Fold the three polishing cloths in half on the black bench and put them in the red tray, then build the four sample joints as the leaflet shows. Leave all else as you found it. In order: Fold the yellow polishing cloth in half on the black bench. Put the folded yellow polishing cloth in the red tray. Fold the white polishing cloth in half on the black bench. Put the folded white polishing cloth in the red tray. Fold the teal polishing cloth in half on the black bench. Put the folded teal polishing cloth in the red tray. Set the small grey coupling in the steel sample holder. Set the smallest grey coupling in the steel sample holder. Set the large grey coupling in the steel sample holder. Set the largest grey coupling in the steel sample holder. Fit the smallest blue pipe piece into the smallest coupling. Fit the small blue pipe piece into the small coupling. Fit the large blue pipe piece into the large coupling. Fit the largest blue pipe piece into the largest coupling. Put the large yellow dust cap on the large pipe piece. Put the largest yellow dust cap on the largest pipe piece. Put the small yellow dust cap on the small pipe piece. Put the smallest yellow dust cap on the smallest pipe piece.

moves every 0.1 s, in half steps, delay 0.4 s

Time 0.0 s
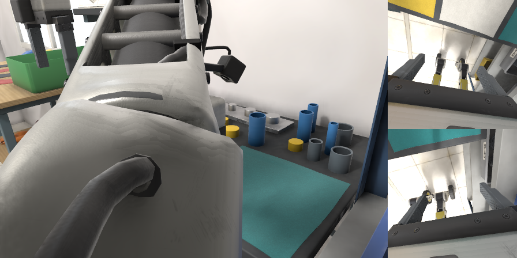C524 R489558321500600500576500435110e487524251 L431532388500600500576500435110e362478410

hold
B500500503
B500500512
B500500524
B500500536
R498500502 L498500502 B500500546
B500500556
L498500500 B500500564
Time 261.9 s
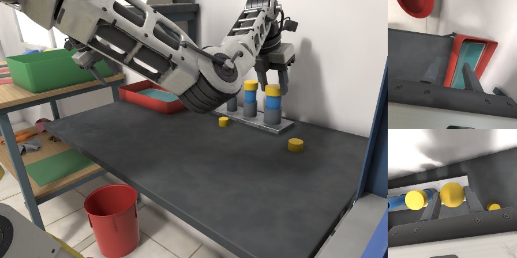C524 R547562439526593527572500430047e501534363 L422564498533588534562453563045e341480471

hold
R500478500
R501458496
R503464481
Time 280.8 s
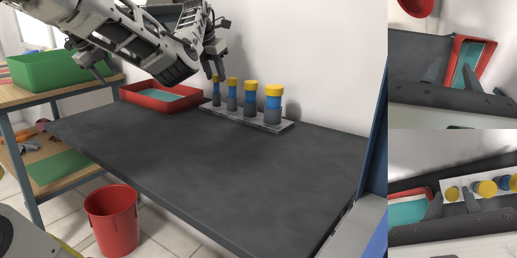C524 R512562477526593526572500430041e485531394 L422564498533588534562453563045e341480471

R498464498
R497464492500500500509
R491460471e517500481
R485460446500500500508 L498498498500500500509
R488474427 L490492489
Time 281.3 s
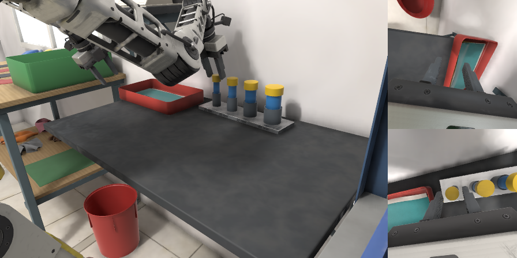C524 R511559477526593526572500430041e486530394 L422564498533588534562453563045e341480471

R495490418500500500507 L482484478500500500508
R499498415 L478480475
R498498413498500500508 L478480473500500500509
R498498413e523516428 L476480473
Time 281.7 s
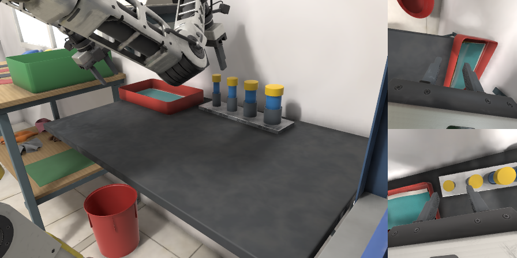C524 R510551471526593527572500430058e489530390 L422564498533588534562453563054e341480471

R498498413500500500507e534502418 L478480473500500500509
R500498413e542486408 L478480475
R499498419498500502500e541474411 L480482477
R498500450e525480443 L486490486
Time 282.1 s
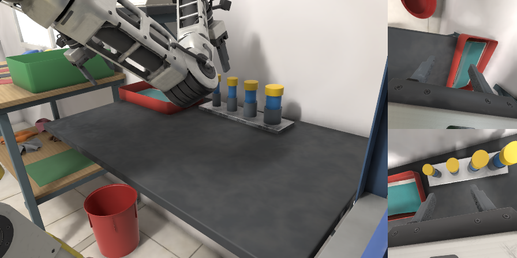C524 R509549453527593527572500430073e493537376 L417560493533588534562453563071e336477470

R499500482
L500502500
hold
hold
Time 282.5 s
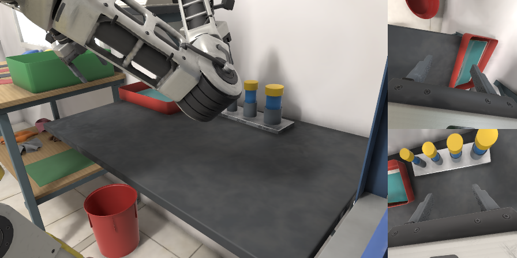C524 R509548434527592527572500430080e501534358 L413556488533588534561453563080e330474469

hold
L500500500
hold
hold
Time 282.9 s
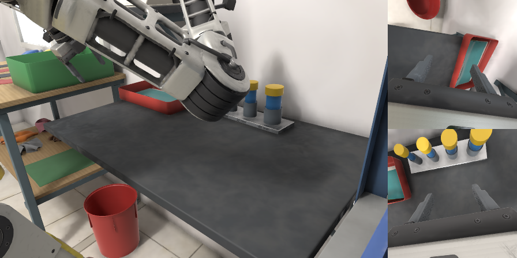C524 R509548432526593527572500430080e502533355 L412555487533588534562453563080e329474468

hold
hold
hold
hold
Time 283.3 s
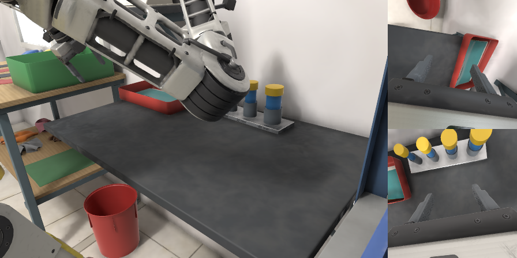C524 R509548432526593527572500430080e502533356 L412555487533588534562453563080e329474468

hold
hold
hold
hold
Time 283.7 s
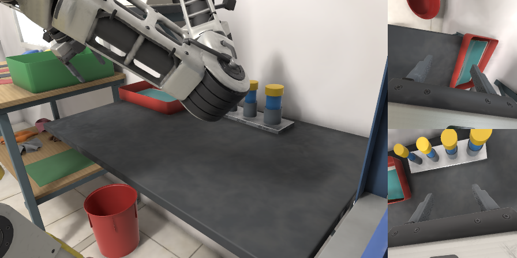C524 R509548432526593527572500430080e502533356 L412555487533588534562453563080e329474468

done
